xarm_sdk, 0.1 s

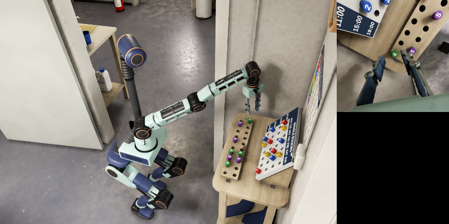R 618 284 931, 9 2 -100, -70 -71 -8, 45. Base. Camera 748 -1003 2115, -34 65 -68, 92 38 -10
arm.set_servo_cartesian([618.3, 284.2, 931.4, -175.6, -3.1, -45.0])
arm.set_gripper_position(277)
base.move(0.0, 0.0, 0.0)

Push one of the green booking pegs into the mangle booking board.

arm.set_servo_cartesian([618.5, 294.0, 918.4, -176.7, -3.1, -43.9])
base.move(0.3, 0.0, 0.0)
